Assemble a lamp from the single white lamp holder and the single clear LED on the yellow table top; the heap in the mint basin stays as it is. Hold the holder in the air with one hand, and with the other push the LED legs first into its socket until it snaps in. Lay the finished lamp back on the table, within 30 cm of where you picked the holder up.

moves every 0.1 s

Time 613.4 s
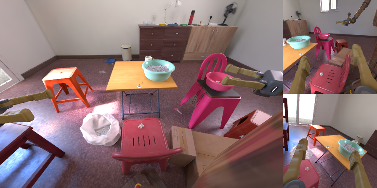C541 R577538332422507562562498578100e639473255 L435543297591507540540477411100e400475233

R501499499 L502498498
hold
hold
Re500505506 Le504513503
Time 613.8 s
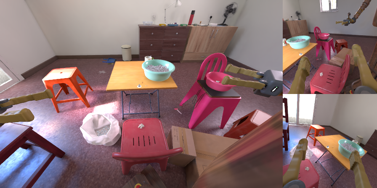C541 R577538332422507562562498578100e639472255 L435543297591507540540477411100e400475233

R501499499
Re500507503 Le502513503
Re500507502 Le502512502
Re500509501 L500498498e501514502
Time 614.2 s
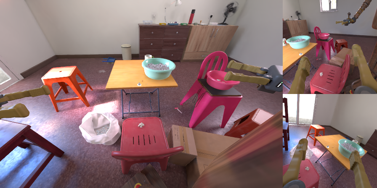C540 R577537333423507563563498578100e638472254 L434542299592507539539476411100e398474235

Re500509501 Le501512501
Re500510501 Le501514502
Re499509500 Le501514502
Re499511499 Le502515502
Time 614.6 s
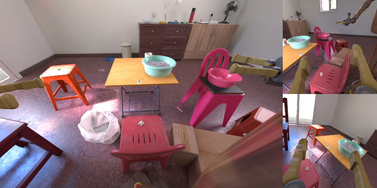C540 R579530329422508563563498578100e640467248 L436535294592507539540477411100e399467229

Re499512499 L501499499e502515501
Re499512498 Le501516500
Re499512499 Le502515500
R501499499e498512499 Le502516501
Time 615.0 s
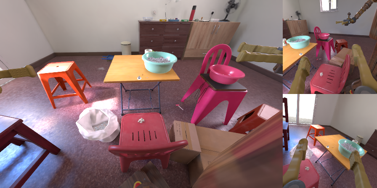C541 R580522328422508563563498578100e641462244 L438527294592507540540477411100e400461226

Re498513499 Le502516501
Re498512500 Le502516501
Re498512501 Le502516501
Re498512501 Le503517501
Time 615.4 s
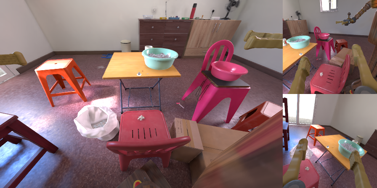C540 R577514329423508563563498577100e636456241 L434519296592507539539477411100e396454226

Re497513500 Le503517501
Re497513500 Le503518501
Re497513500 Le503518501
R501500499e497513501 L501499499e503518501
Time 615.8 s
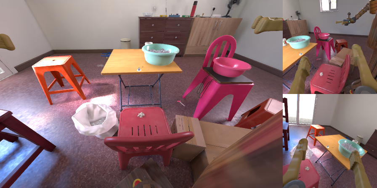C540 R577505330423508563563498578100e634450239 L434510297592507539539477411100e397447225

Re497513502 Le503518501
Re498511503 Le503517503
Re499510505 Le502516504
R501500499e500508506 L501500499e502515505
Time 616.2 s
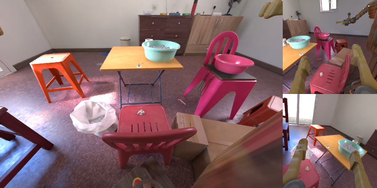C542 R577497327423507563563498577100e632444233 L434501294592507539539476411100e397441220

R501501499e501508508
hold
hold
hold
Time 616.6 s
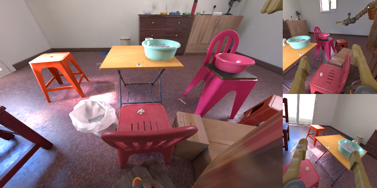C540 R577496329422507563563498578100e632444235 L435501295592507539540477411100e399441220

hold
Re505514503
Re506523498
Re507529493
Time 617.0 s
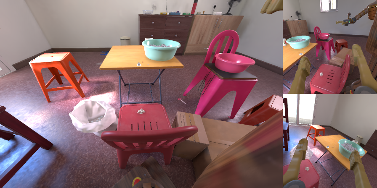C540 R577496329422507563563498578100e633447233 L435501295592507539540477411100e399441220

R501500500e507529494
R494505506498501499500e508525506
R486511514496503497500
R475519525494505496500
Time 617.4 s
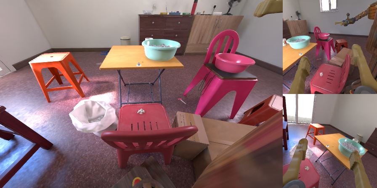C540 R574498332424510564564499577100e634455230 L435501295592507539540477411100e399441220

R467525532492506494500
R462529537491507494500
R461531538490507493500
R460531538490508493500
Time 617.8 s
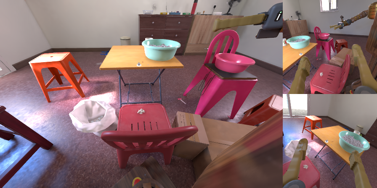C540 R561509346430522568570502571100e638466244 L435501295592507539540477411100e399441220

R460531538490508492500
R460530538490508493500e489555573
R460530538490507493500e482543578
R461530538490507493500
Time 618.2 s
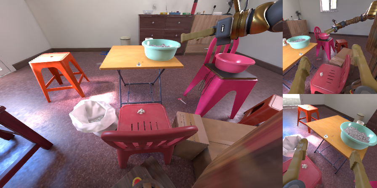C540 R546520359439536570577505564100e637485264 L435501295592507539540477411100e399441220

R461529538490507493500
R464527535491507493500
R468523531492507493500
R474520529493507493500
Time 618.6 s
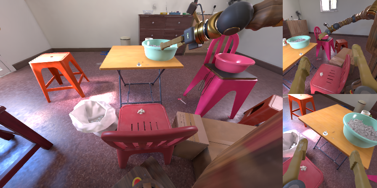C540 R532530372448548570582505557100e627487290 L435501295592507540540477411100e399441220

R478519530493507494500e441418583
R477519530493506494500e425417578
R472521529492505495500e415435568
R464525531491505494500e407459559
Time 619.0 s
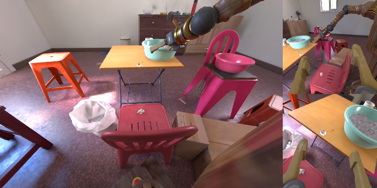C540 R523537383457557569586504551100e608463314 L435501295592507540540477411100e399441220

R461529534490507494500e402478550
R459531535490508493500e397489541
R459531535489508493500e393497531
R461532535489508493500e388504520
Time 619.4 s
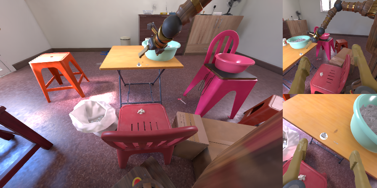C540 R509549397468569565591501542100e577456328 L435501295592507540540477411100e399441220

R465529531490507494500e386509509
R471527524491507495500
R478516516494505496500
R486506508
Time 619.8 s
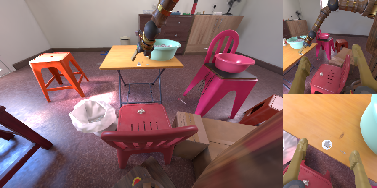C540 R499557406478577559593499536100e544457329 L435501295592507539540477411100e399441220

hold
hold
hold
hold
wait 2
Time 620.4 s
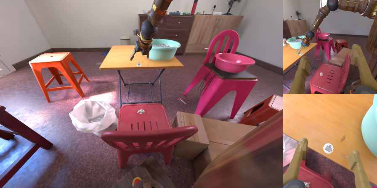C540 R497556408478577560594499535100e537457327 L435501295592507539540477411100e399441220

R507503492
R507502491
hold
hold
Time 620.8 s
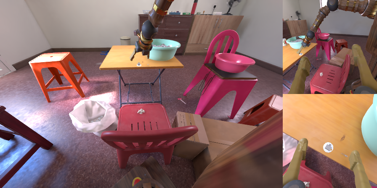C540 R498557407478577560594499535100e539457328 L435501295592507539540477411100e399441220

hold
hold
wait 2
Re484511497 L501498498e501512506
Re483511495 Le502513505
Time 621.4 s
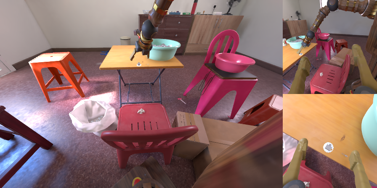C540 R498556407478577560594499535100e539457328 L435500295592507539540477411100e399440220

Re480511494 Le502515504
Re477510492 L500498499e503516503
R505501493500500500500e474511490 Le503518503
Re472512488 Le504519502
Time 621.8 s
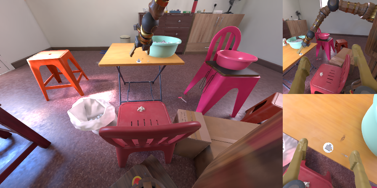C541 R497551408477577559593500536100e537452327 L434495295591507540540477412100e400437218

R505501493e469513487 L501498499e504519501
Re467515486 Le504520501
R505500495e465517484 Le504521501
Re464520483 Le504522501
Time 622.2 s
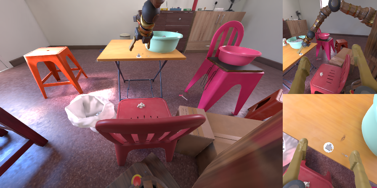C541 R496542407477577559593500537100e533444323 L434486294591507540541477412100e402431215

R505501496500501500500e465522484 Le504522501
Re467524485 Le504522502
R503500498e470525487 L501499499e503521503
Re473525488 Le503521504
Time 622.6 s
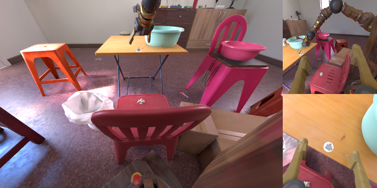C540 R498533408478577559594500535100e527438318 L435476296592507539540477411100e404426213

R503500498501500500500e477525491 Le502520505
Re480524493 Le502519506
Re482523495 L501500499e501517507
Le500515508
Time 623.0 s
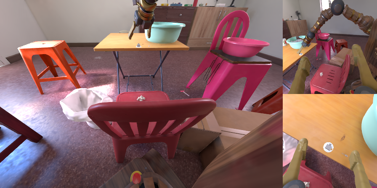C540 R498526407478577560594500535100e523434314 L434470296592507539540477411100e404423211

hold
hold
hold
R503503500499504500487
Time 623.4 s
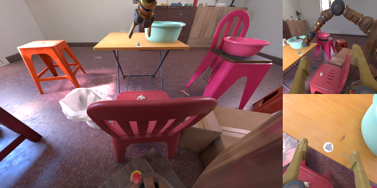C540 R496525409478577560594500535100e520435315 L432469297592507539539477411100e402423213

R502505503497508500465
R500507505496512500500
R499507506495515500460
R499508506494517499500
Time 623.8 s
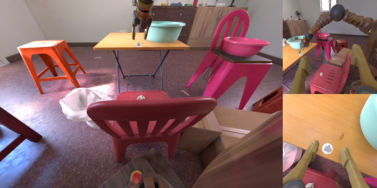C540 R496528411487580558598501520044e509443312 L432469297592507539539477411100e402423213

R498509506494517499485
R499515503495513499500e484556503
R501519501497509499500e490553503
R501519499499504500500e495544505
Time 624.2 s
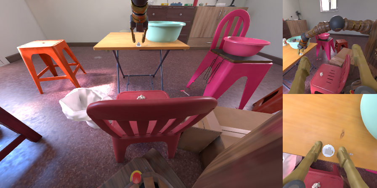C540 R495533413497584554600500506038e501457310 L432469297592507539539477411100e402423213

R501514499
R502507498
hold
hold
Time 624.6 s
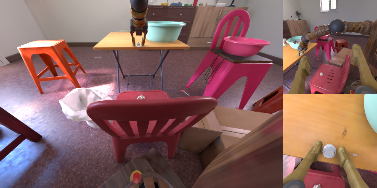C540 R495536413497584554600500505038e500462310 L432469297592507539539477411100e402423213

hold
R502499498
R502499498500500500462
hold
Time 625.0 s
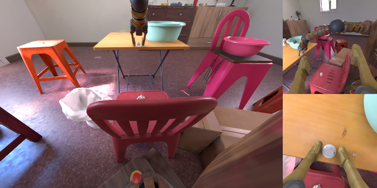C540 R495537413497584554600500505035e500462311 L432469297592507539539477411100e402423213

hold
hold
hold
hold
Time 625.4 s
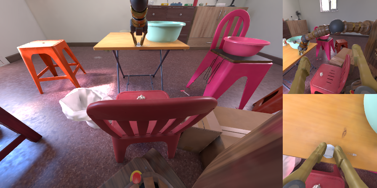C540 R495536413497584554600500505017e500462311 L432469297592507539539477411100e402423213

hold
hold
hold
R501485498
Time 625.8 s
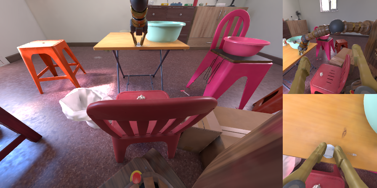C540 R495536413497584554600500505017e500462311 L432469297592507539539477411100e402423213

R501472496500500501500 L502500500500500500495
R498459485498499504500 L508505506
R496457471495498508500 L517512515499500500488
R493462456491497513500 L527520526
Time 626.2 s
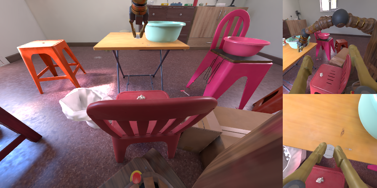C540 R494524408491585552600506506017e499452307 L436472301592507538539476411087e402424215

R491469445489496516500e503457482 L533524533498501500492
R489475439487495518500 L537527537498501500500
R488477437487494518500e516457485 L538528538497501500492
R488477437487494519500e522458488 L539529539
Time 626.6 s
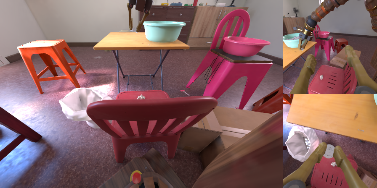C540 R490514387471587539596528509017e502432298 L448481314593508536537473411071e407431229

R489477436486494519500e527460490 L539529539498500499492
R489477436486494519500e526466490 L539528539498500499500
R489477436486494519500 L538528538497500499492
R488477436487494518500 L539528538
